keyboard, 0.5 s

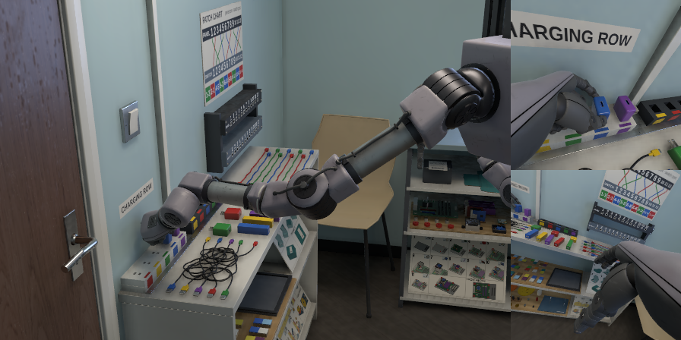R 442 632 1834, -38 91 -15, -83 -26 49, 96, tips 15 -12 123, 26 105 124, 5 106 125, -16 106 122, -40 102 103. L -254 706 1495, 19 73 66, 97 -5 -23, 9, tips 19 -38 125, 24 -89 125, 5 -34 76, -11 -33 67, -26 -32 61. Base. Camera 785, -1 34 94, 100 3 0

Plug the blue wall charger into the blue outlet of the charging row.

L> z19 thumb -2 10 1 index 2 -19 -4
